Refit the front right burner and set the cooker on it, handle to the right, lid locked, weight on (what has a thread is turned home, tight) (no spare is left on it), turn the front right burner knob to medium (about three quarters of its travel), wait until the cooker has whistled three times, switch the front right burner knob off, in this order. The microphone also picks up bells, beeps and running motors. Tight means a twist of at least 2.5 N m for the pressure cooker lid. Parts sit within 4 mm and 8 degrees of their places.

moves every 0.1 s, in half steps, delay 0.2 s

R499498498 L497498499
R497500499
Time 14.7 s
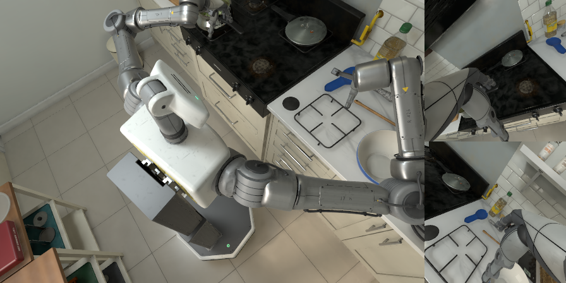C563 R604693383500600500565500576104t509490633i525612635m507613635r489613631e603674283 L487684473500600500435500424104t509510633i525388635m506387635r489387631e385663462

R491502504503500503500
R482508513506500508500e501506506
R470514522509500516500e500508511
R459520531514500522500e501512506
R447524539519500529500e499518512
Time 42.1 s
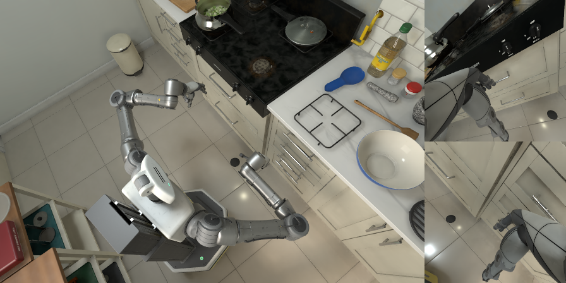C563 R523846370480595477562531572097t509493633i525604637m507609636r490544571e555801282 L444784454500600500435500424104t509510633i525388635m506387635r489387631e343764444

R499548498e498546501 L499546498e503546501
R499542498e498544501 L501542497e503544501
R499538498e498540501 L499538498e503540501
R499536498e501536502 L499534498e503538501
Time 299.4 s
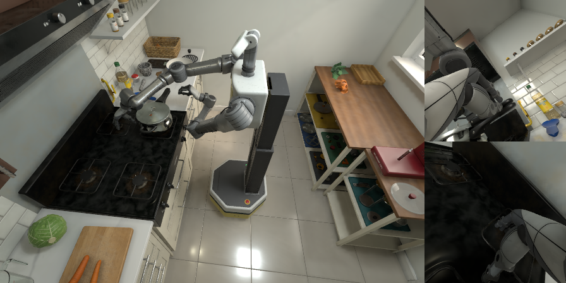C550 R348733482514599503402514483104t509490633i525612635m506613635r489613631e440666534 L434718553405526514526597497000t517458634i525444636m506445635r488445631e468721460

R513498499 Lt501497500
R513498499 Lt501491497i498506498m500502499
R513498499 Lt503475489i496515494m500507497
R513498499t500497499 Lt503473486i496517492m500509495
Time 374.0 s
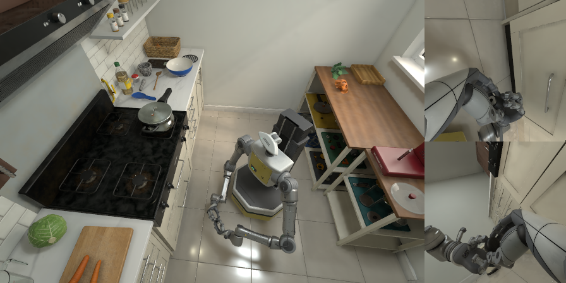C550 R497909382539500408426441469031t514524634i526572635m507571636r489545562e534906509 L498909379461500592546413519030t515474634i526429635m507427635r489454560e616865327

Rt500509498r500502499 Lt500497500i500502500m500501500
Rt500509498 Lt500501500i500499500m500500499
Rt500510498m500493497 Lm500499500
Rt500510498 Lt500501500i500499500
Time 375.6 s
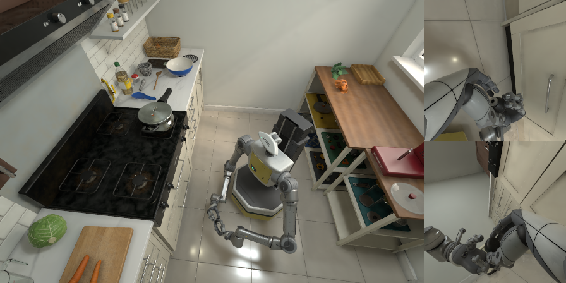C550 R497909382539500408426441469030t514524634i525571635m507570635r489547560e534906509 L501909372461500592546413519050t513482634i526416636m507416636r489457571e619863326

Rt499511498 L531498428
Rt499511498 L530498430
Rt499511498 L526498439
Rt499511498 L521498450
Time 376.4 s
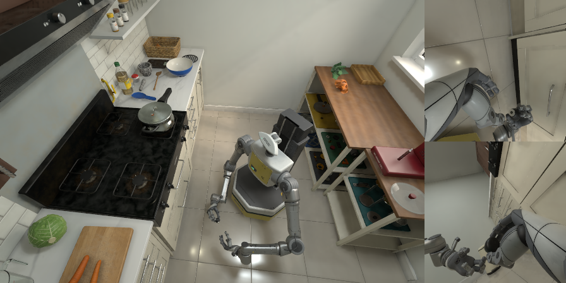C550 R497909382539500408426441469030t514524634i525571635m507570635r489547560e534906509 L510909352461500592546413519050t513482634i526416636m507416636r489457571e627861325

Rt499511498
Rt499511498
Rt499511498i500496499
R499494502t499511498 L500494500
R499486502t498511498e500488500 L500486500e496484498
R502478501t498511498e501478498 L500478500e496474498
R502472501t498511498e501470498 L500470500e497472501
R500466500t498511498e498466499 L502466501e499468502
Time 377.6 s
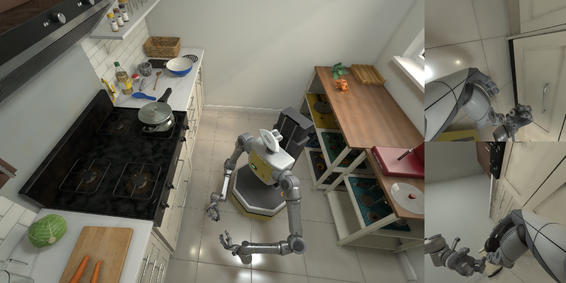C550 R497899382539500408426441469030t514524634i526571635m507570635r489547560e534895509 L510899352461500592546413519050t513482634i526416636m507416636r489457571e627849324

R501456503t498511498e500458500 L501456503e497460501
R499460502t498511498e501458498 L501458503e497462501
R500458500t498511498e499458497 L499456502e497462501
R502454501t498511498e498458499 L500456500e497460501
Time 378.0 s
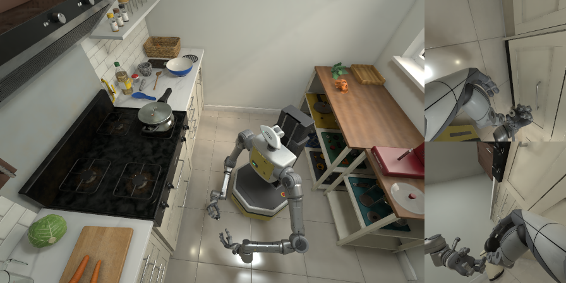C550 R497889382539500408426441469030t514524634i526571635m507570635r489547560e534886509 L510889352461500592546413519050t513482634i526416636m507416636r489457571e627839324

R502458501t498511498e501458498 L502458501e497460501
R500458500t498511498e501458498 L502456501e497460501
R499458502t498511498e499458497 L499458502e497462501
R499454502t498511498e498458499 L499456502e497460501
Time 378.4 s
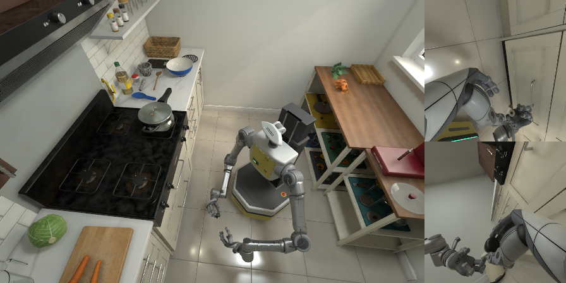C550 R497880382539500408426441469030t514524634i526571635m507570635r489547560e534877509 L510880351461500592546413519050t513482634i526416636m507416636r489457571e627830324

R499456502t498511498e498458499 L499458502e497460501
R502456501t498511498e498458499 L502456501e497460501
R502458501t498511498e501458498 L501456503e497460501
R499456502t498511498e501458498 L499454502e497458501
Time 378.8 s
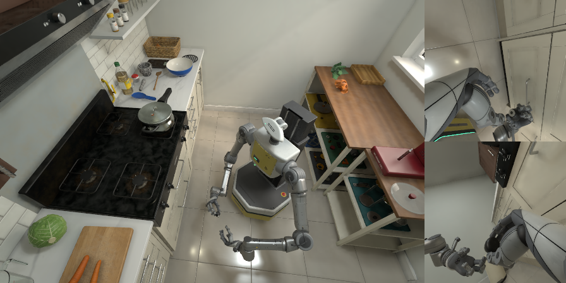C550 R497871382539500408426441469030t514524634i526571635m507570635r489547560e534868509 L510871351461500592546413519050t513482634i526416636m507416636r489457571e627821324

R499458502t498511498e499458497 L499456502e497460501
R502456501t498511498e498458499 L502456501e497460501
R502458501t498511498e498458499 L502458501e497462501
R499456502t498511498e499458497 L500458500e497460501
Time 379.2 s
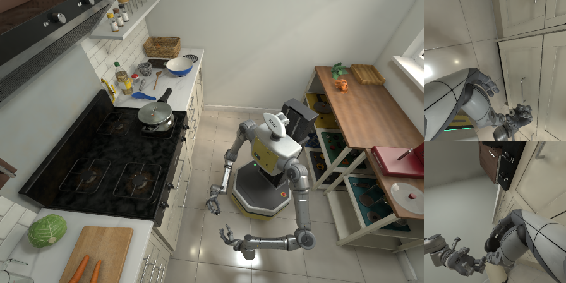C550 R497862382539500408426441469030t514524634i526571635m507570635r489547560e534859509 L510862352461500592546413519050t513482634i526416636m507416636r489457571e627812324

R499456502t498511498e499458497 L499458502e496460500
R502456501t498511498e499458497 L501456503e497460501
R502456501t498511498e498458499 L501454503e497460501
R499456502t498511498e499458497 L499456502e497460501
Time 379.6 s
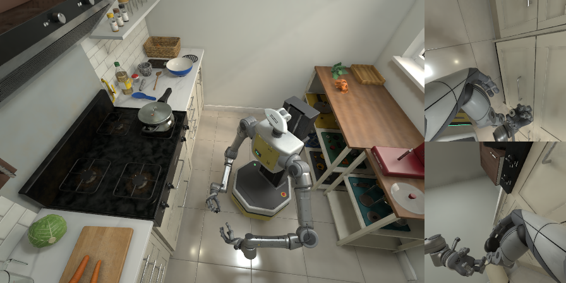C550 R497852382539500408426441469030t514524634i526571635m507570635r489547560e534849509 L510853351461500592546413519050t513482634i526416636m507416636r489457571e627803324

R499456502t498511498e499458497 L499456502e496460500
R501458503t498511498e499458497 L502458501e497460501
R501456503t498511498e498458499 L502456501e497460501
R499458502t498511498e499458497 L501458503e497460501
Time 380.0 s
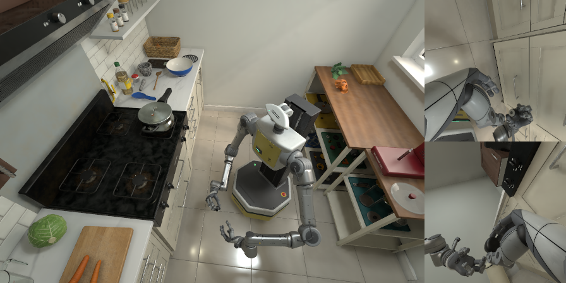C550 R497843382539500408426441469030t514524634i526571635m507570635r489547560e534840509 L510843351461500592546413519050t513482634i526416636m507416636r489457571e627794324

R500460500t498511498e499458497 L499460502e495462502
R502466501t498511498e498458495 L499464502e495464502
R501472503t498511497e500464496 L501472503e494472504
R499480502t498511497e500478496 L502482501e497482503
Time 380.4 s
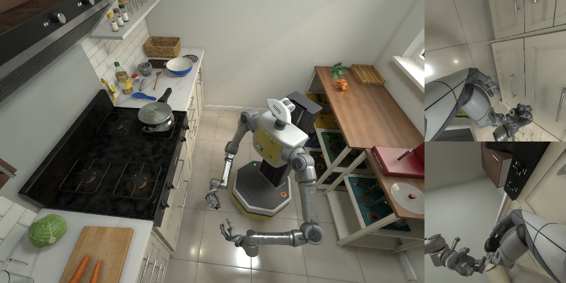C550 R497835382539500408426441469030t514524634i526571635m507570635r489547560e534831509 L510835351461500592546413519050t513482634i526416636m507416636r489457571e626785324

R499490502t498511498e499492497 L502490501
Rt498511498 L499494502
Rt497511498
Rt497511498
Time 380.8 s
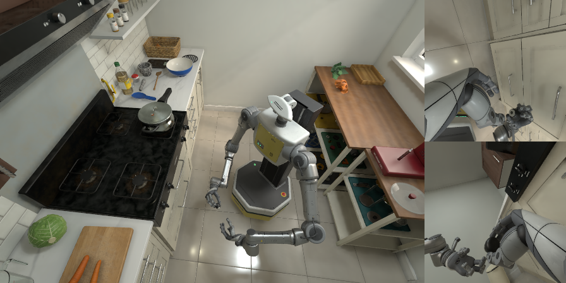C550 R497832382539500408426441469030t514524634i526571635m507570635r489547560e534828509 L510832351461500592546413519050t513482634i526416636m507416636r489457571e626782324

Rt497511498
Rt497511498
R502496501t497511498 L502494501
R502490501t497511498e498490499 L502488501e497494501
R501480503t497511498m500495498e496480498 L501482503e497484501
R499472502t497511498e498472499 L499474502e495476502
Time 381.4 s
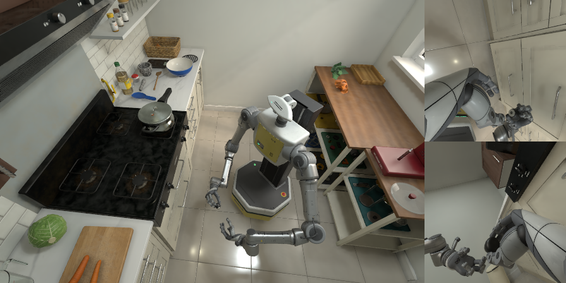C550 R497832382539500408426441469030t514524634i526571635m507570635r489547560e534828509 L510832351461500592546413519050t513482634i526416636m507416636r489457571e627782324

R499466502t497511498e499468497 L499466502e496470500
R499458502t497511498e499462497 L501458503e497464501
R501452503t497511498e498458499 L501452503e498458499
R502446501t497511497e497458501 L501446503e499454497
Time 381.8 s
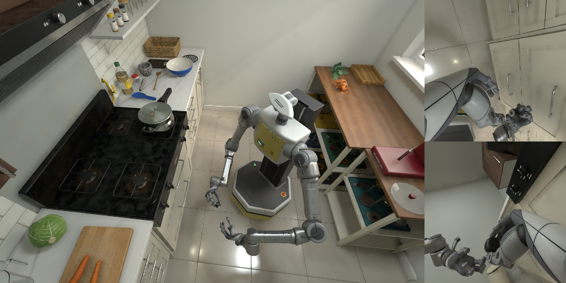C550 R497824382539500408426441469030t514524634i526571635m507570635r489547560e534821509 L510824351461500592546413519050t513482634i526416636m507416636r489457571e627775324

R502448501t497511497e498460499 L499448502e499456497
R501454503t497511498e498460499 L499454502e497460501
R499460502t497511498e499458497 L501458503e497462501
R499458502t497511498e499458497 L501458503e497462501
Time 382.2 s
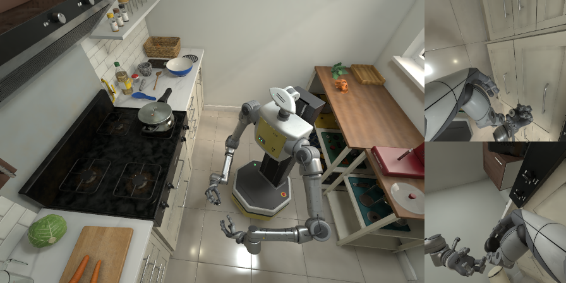C550 R497814382539500408426441469030t514524633i526571635m507570635r489547560e534812510 L510815351461500592546413519050t513482634i526416636m507416636r489457571e627765324

R501456503t497511498e499458497 L501456503e497460501
R501458503t497511498e499458497 L501458503e496460500
R501458503t497511498e499458497 L501458503e496460500
R501454503t497511498e499458497 L499454502e497460501
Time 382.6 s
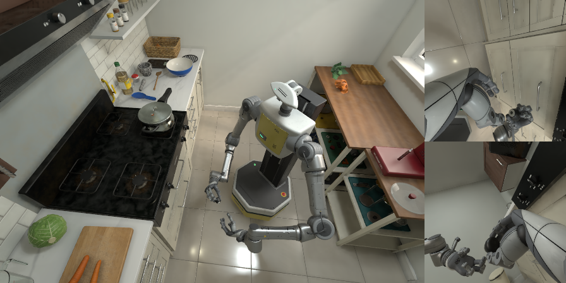C550 R497806382539500408426441469030t514524634i526571635m507570635r489547560e534803509 L510806351461500592546413519050t513482634i526416636m507416636r489457571e627756324

R501456503t497511498e499458497 L499456502e497460501
R499458502t497511498e497458497 L501458503e497462501
R500456500t497511498e497458497 L501456503e497460501
R502456501t497511498e497458497 L501456503e497460501
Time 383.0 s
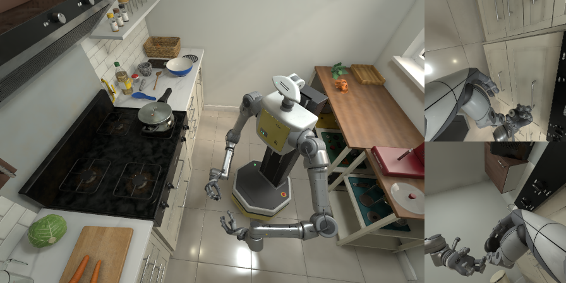C550 R497796382539500408426441469030t514524634i526571635m507570635r489547560e534794509 L510796351461500592546413519050t513482634i526416636m507416636r489457571e627747324

R501456503t497511498e498458499 L501454503e496460500
R501458503t497511498e498458499 L501456503e496460500
R501458503t497511497e499458497 L501460503e495462502
R499456502t497511497e499458497 L500458500e495462502
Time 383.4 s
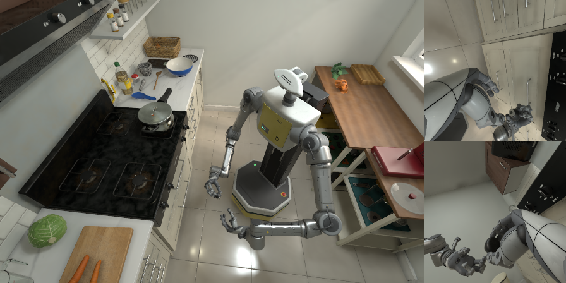C550 R497787382539500408426441469030t514524634i526571635m507570635r489547560e534785510 L510787351461500592546413519050t513482634i526416636m507416636r489457571e627738324

R499456502t497511498e499458497 L501456503e496460500
R501458503t497511498e497458497 L501458503e496460500
R501458503t497511498e499458497 L501458503e495462502
R501456503t497511498e498458499 L501454503e496460500
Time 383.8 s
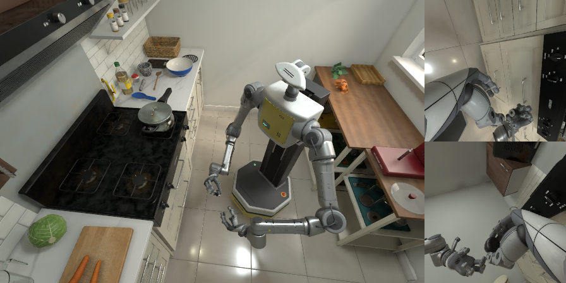C550 R497779382539500408426441469030t514524634i526571635m507570635r489547560e534776509 L510779351461500592546413519050t513482634i526416636m507416636r489457571e627729324

R501456503t497511498e496458498 L501454503e496460500
R501456503t497511498e497458497 L501456503e496460500
R499458502t497511498e499458497 L501458503e495462502
R501458503t497511498e499458497 L499458502e495462502
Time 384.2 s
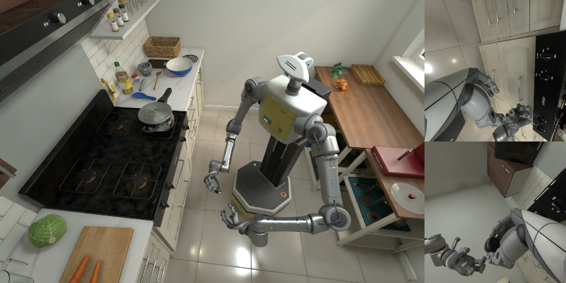C550 R497768382539500408426441469030t514524634i526571635m507570635r489547560e534767510 L510769351461500592546413519050t513482634i526416636m507416636r489457571e627720324

R501456503t497511498e499458497 L499458502e496460500
R501456503t497511498e499458497 L501456503e496460500
R501460503t497511498e497458497 L501460503e495462502
R501468503t497511497e498458495 L501468503e494466504
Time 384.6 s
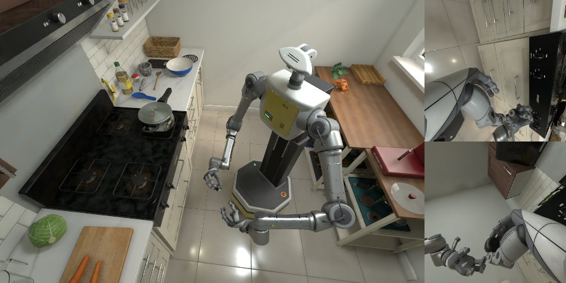C550 R497759382539500408426441469030t514524634i526571635m507570635r489547560e534758509 L510760351461500592546413519050t513482634i526416636m507416636r489457571e627711324

R499476502t497511497e499468493 L501476503e494476504
R499484502t497511498e498482495 L501484503e495486502
Rt497511498e496494498
Rt497511498
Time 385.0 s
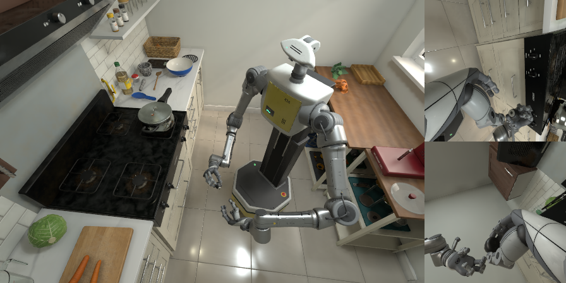C550 R497754382539500408426441469030t514524633i526571635m507570635r489547560e534751509 L510755351461500592546413519050t513482634i526416636m507416636r489457571e626705324

R501496503t497511498
Rt497511498
Rt497511498
R498492506502500501500t497511498
R479472513510502502500t497511498i499496499
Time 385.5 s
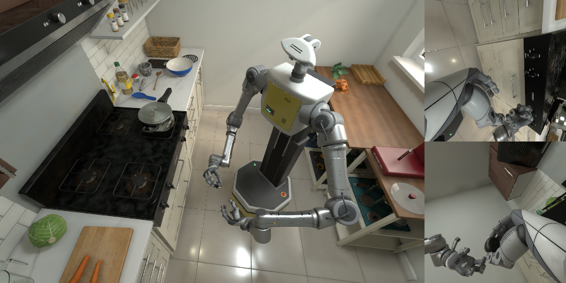C550 R497754382539500408426441469030t514524634i526571635m507570635r489547560e534751509 L510755351461500592546413519050t513482634i526416636m507416636r489457571e627705324

R461448520518504503500t497511498
R446428529526504505500t497511498
R438416532530506506500t497511498
R434412533532508507500t497511497
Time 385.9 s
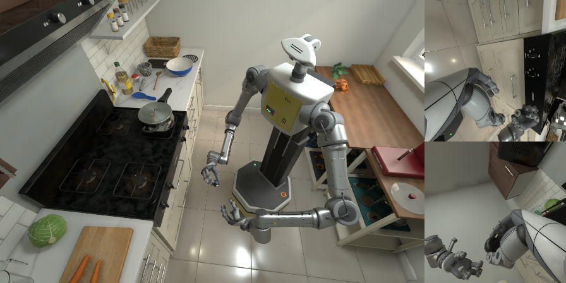C550 R491748384537510408426443464030t514524634i526571635m507570635r489547560e527748517 L510755351461499592546413519050t513482634i526416636m507416636r489457571e627705324

R434410533532506507500t497511497
R435412531532506507500t497511498
R435414531532508507500t496511498
R436414533530508506500t496511498
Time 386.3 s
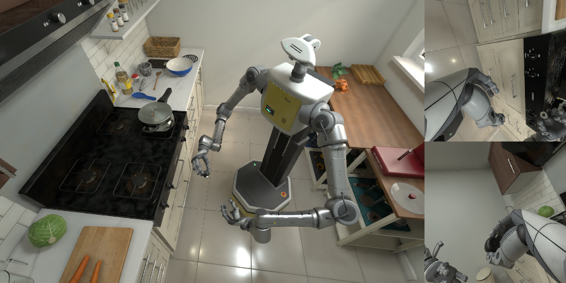C550 R474728392531537412427450453030t514524633i526571635m507570635r489547560e505735529 L510754351461500592546413519050t513482634i526416636m507416636r489457571e627705324

R435414535532506507500t496511498
R436418538532506507500t496511498e388334537
R435422544534506508500t496511498e406322536
R436428553534506508500t496511498e430320535
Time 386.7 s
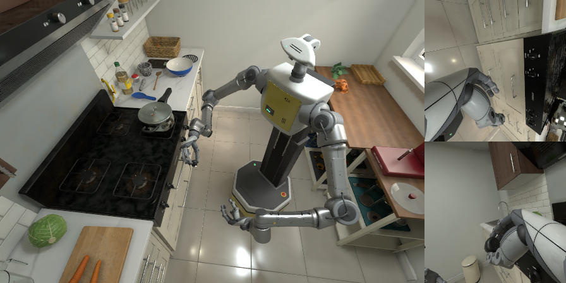C550 R461713398526556421427458447030t514524634i526571635m507570635r489547560e481706538 L510754351461500592546413519050t513482634i526416636m507416636r489457571e627705324

R437432560534506508500t496511497e453322534
R439438567534506508500t496511497e475332533
R443444573532506507500t496511497
R445454579533506505500t496511498
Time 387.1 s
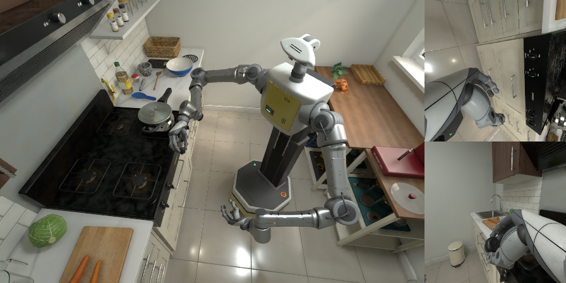C550 R447699410518575436426467441030t514524634i526571635m507570635r489547560e471669547 L510754351461500592546413519050t513482634i526416636m507416636r489457571e627705324

R447462584533506505500t496511498
R451468588530506506500t496511498
R455474590530506506500t496511498
R457480590528506505500t496511498
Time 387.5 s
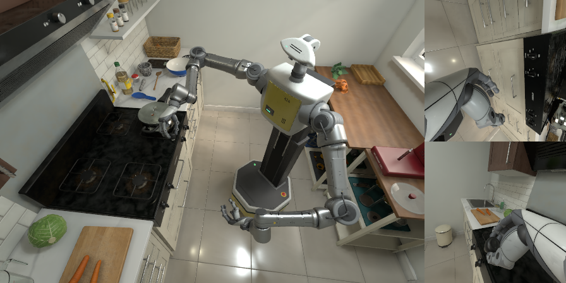C550 R433690431511589456424479438030t514524633i526571635m507570635r489547560e474645554 L510754351461500592546413519050t513482634i526416636m507416636r489457571e627705324

R458482593528506505500t496511498
R458482593528506505500t496511498
R458484593528506505500t496511498
R456484592528504505500t496511497e513478510
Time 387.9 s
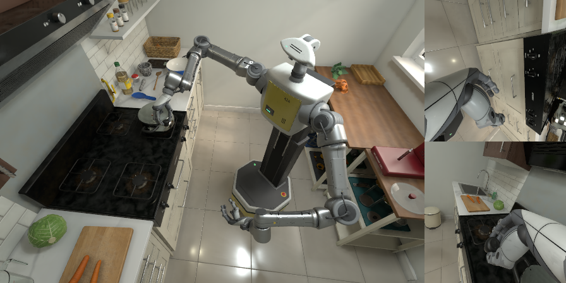C550 R424687449506596473422488438030t514524634i526571635m507570635r489547560e480635560 L510754351461500592546413519050t513482634i526416636m507416636r489457571e627705324

R457484590527504507500t496511497e513480510
R458488584524506506500t496511498e508488506 L502498501
R458496578518504503500t496511498e505496504
R460502563512502503500t496511498
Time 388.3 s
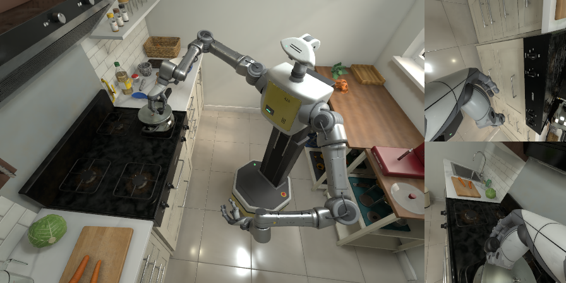C550 R412684472501600494420497440030t514524633i526571635m507570635r489547560e484631564 L510754352461500592546413519050t513482634i526416636m507416636r489457571e627705324

R463508551507502503500t496511498
R463514545t496511498
R462514543502500501500t496511498
R464514539t496511497
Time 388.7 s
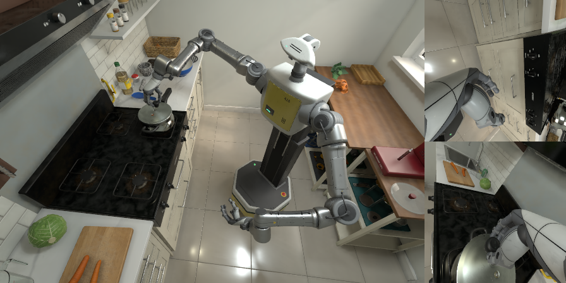C550 R404686484500600499419500441030t514524634i526571635m507570635r489547560e485631565 L510754352461500592546413519050t513482634i526416636m507416636r489457571e627705324

R469512532t496511497
R482506521t495511497
Rt495511498
Rt495511498
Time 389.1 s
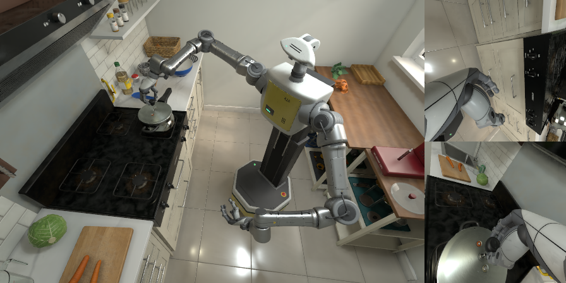C550 R396690492500600500420500441030t514524633i526571635m507570635r489547560e484633565 L510754352461500592546413519050t513482634i526416636m507416636r489457571e627705324

Rt495511498
Rt495511498
Rt495511498
Rt495511497
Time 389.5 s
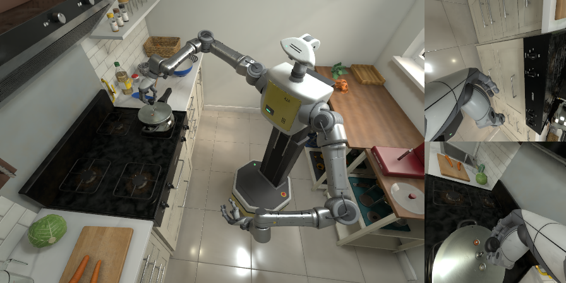C550 R396689492500600500419500441030t514524634i526571635m507570635r489547560e484633565 L510754352461500592546413519050t513482634i526416636m507416636r489457571e627705324

Rt495511497
Rt495511497
Rt495511498
Rt495511498
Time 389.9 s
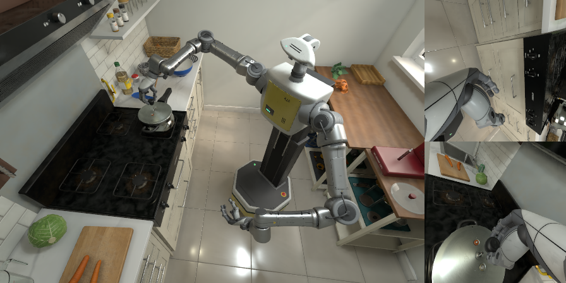C550 R396690492500600500419500441030t514524633i526571635m507570635r489547560e484633565 L510754352461500592546413519050t513482634i526416636m507416636r489457571e627705324

Rt495511498
R504496500t495511498
Rt495511498
Rt495511498
Rt495511497
Rt495511497
Rt495511497
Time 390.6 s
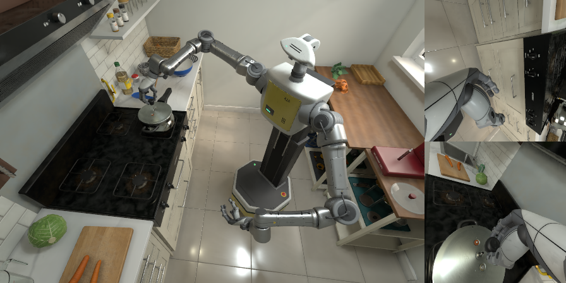C550 R396689492500600500419500441030t514524634i526571635m507570635r489547560e484633565 L510754352461500592546413519050t513482634i526416636m507416636r489457571e627705324

R506502502t495511498
R507510505t495511498
R507516505t495511498
R507518505t495511498
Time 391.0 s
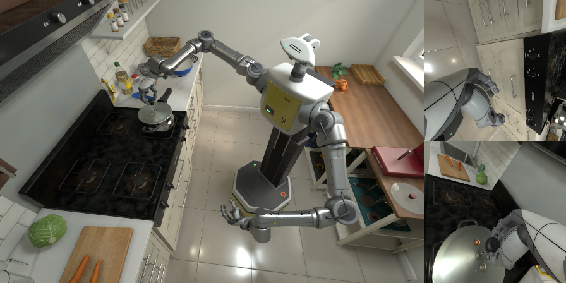C550 R397691492500600500419500441030t514524634i526571635m507570635r489547560e485633565 L510754352461500592546413519050t513482634i526416636m507416636r489457571e627705324

R505518504t495511498
R504514502t495511497
R504508500t495511497
Rt495511497
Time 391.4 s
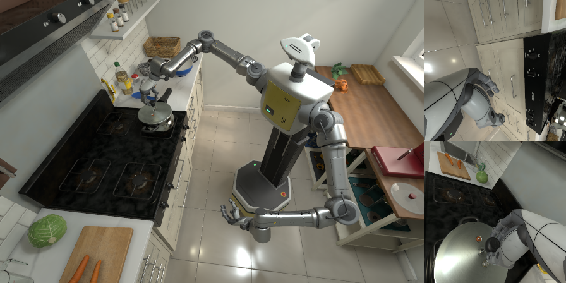C550 R397694493500600500419500441030t514524634i526571635m507570635r489547560e485634566 L510754352461500592546413519050t513482634i526416636m507416636r489457571e627705324

Rt495511498
Rt495511498
Rt495511498
R503498499t495511498
